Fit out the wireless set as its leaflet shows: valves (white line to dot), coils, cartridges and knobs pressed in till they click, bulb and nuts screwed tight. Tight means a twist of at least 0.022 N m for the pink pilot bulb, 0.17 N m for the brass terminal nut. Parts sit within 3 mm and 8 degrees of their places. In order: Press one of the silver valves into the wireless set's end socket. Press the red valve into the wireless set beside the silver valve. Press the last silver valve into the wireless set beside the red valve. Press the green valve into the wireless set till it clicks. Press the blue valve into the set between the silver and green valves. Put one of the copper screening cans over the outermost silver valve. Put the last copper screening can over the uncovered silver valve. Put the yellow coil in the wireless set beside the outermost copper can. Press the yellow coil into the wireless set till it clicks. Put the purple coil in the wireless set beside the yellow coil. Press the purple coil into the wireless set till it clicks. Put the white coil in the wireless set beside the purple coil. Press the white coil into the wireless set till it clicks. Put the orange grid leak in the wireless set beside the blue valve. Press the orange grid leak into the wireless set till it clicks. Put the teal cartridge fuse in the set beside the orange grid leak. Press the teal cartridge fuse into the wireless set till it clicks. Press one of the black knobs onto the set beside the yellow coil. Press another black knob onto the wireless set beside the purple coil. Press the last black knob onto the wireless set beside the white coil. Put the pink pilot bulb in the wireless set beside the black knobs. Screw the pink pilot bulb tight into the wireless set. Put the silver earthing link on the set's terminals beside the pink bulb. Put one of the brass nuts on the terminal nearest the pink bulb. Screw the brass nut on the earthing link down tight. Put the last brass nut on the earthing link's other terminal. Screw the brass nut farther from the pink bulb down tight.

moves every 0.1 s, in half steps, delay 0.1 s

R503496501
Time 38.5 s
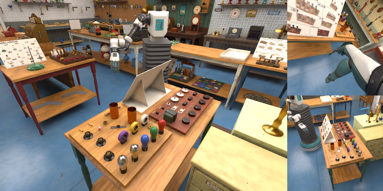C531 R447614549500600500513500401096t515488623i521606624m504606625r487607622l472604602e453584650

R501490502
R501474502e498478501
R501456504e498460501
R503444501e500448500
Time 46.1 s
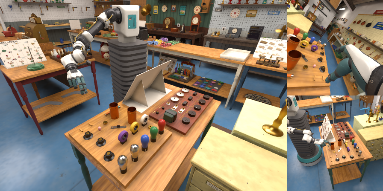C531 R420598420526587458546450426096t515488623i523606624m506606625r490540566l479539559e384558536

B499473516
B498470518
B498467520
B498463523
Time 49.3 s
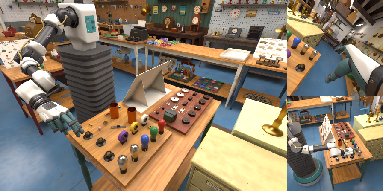C531 R436598346542587473573450453096t515488623i523606624m506606625r490540566l479539559e353558436

B490483512
B488481514
B487479515
B486476517
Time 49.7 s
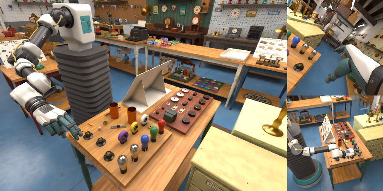C531 R435599343543587475574450455096t515488623i523606624m506606625r490540566l479539559e350558430

B485474518
B483472520
B482470521
B481468522
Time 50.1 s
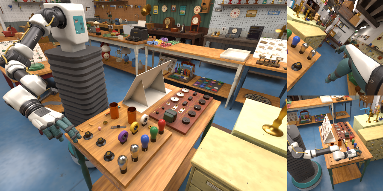C531 R435598339544587477577450460096t515488623i523606624m506606625r490540566l479539559e345558421

B481467523
B480467524
B479465525
B479464525
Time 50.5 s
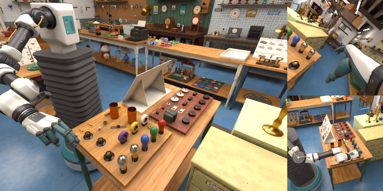C531 R435598334546587480579450465096t515488623i523606624m506606625r490540566l479539559e340558410

B479464526
B479464526
B479464525
B479464525
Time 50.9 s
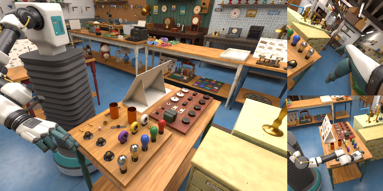C531 R436598328547587484582450472096t515488623i523606624m506606625r490540566l479539559e335558396

B479464525
B480466524
B480467524
B481467523
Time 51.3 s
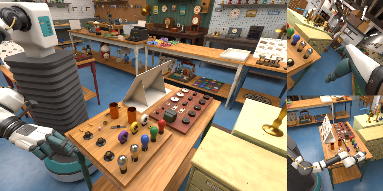C531 R437598322548587488584450478096t515488623i523606624m506606625r490540566l479539559e331558383

B482468522
B483471520
B483473520
B485475518
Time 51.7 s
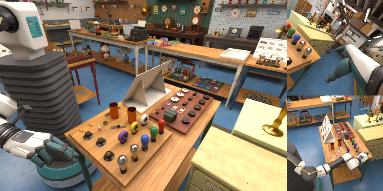C531 R439598317549587491585450484096t515488623i523606624m506606625r490540566l479539559e329558370

B487477516
B488479514
B489482513
B491485511
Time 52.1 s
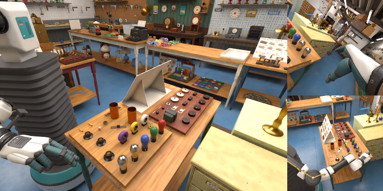C531 R440598314550587493586450488096t515488623i523606624m506606625r490540566l479539559e328558361

B492488509
B494490507
B496493505
B498496503
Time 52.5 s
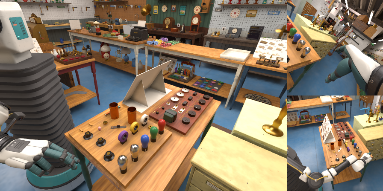C531 R441598312550587495586450490096t515488623i523606624m506606625r490540566l479539559e327558356

hold
hold
hold
hold
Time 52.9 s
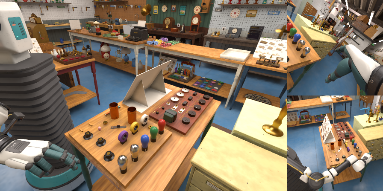C531 R441598312550587495586450491096t515488623i523606624m506606625r490540566l479539559e327558355

hold
R509492497500496500500t500509501i500487501m500491500
R523488492500494500500t500512501i500485501m500488500
R527486491500494500500t500514501i500488500m500488500
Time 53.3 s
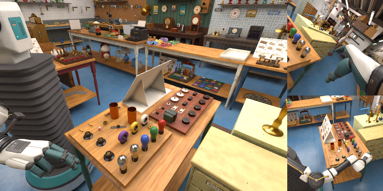C531 R442598311550587495586450492096t515490624i523601625m506604625r490540566l479539559e329558355

R520490497500494500500t500512500i501490500m500488500
R511492501t500505500i501495500m500489500
Rt500505500i500496500m500495500
Rt500504500
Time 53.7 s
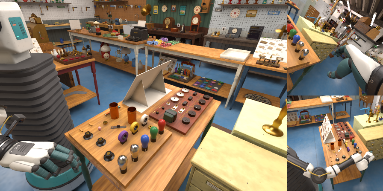C531 R446597310550587498586450495065t515506624i524585625m506587625r490540566l479539559e336557357

Rt501517499i499492500m500494499r500500498l500500498
Rt500504500i500497500m500497500r500500499l501500500
Rt500497500i500501500m501500500r500500501l500500501
Rr500500501l500500501
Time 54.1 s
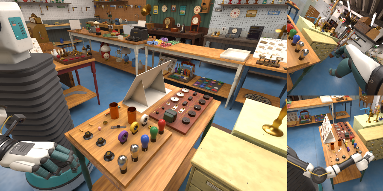C531 R446597310550587498586450495049t516517624i523580625m506582625r490540565l479539558e337557357

hold
Ri500501500
hold
hold
R496494501
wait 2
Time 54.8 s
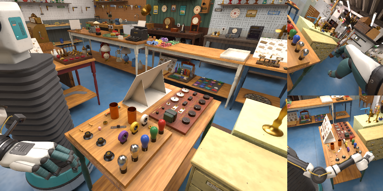C531 R446597310550587497586450495059t515510624i524584625m507584625r490540566l479539560e337557357

hold
R480510515501500515500
R462526525499498530500
R451534529499498536500
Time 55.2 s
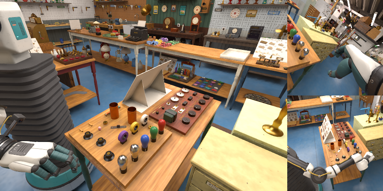C531 R445598310547588498588453495059t515510624i524584625m507584625r490540566l479539560e335557357

R449534530500498538500
R449536530502498537500
R451536529502498537500
R451536529500498538500
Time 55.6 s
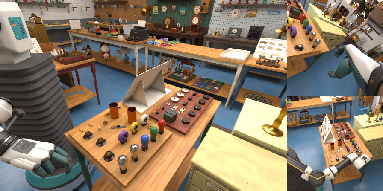C531 R434606316523597499597476496059t515510624i524584625m507584625r490540566l479539560e331559356

R454534528501498535500
R470522518502500525500
R489506510
hold
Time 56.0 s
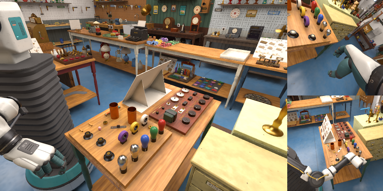C531 R425613320501600500600499497059t515510624i524584625m507584625r490540566l479539560e330561358

hold
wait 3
R499498503
hold
hold
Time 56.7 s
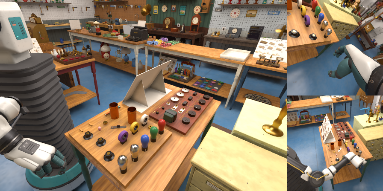C531 R425613321500600500600500497059t515510624i524584625m507584625r490540566l479539560e330561358

hold
B502501500
B508502501
R501496502 B517505502
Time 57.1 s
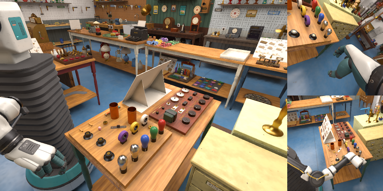C531 R425613321500600500600500497059t515510624i524584625m507584625r490540566l479539560e331561358

B525508503
B533510504
B539512505
R503498503 B542514506
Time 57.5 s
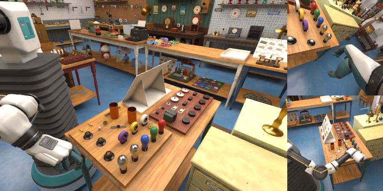C531 R439613325500600500600500498059t515510624i524584625m507584625r490540566l479539560e343561361

B545515506
B546514506
B543513505
B540513505
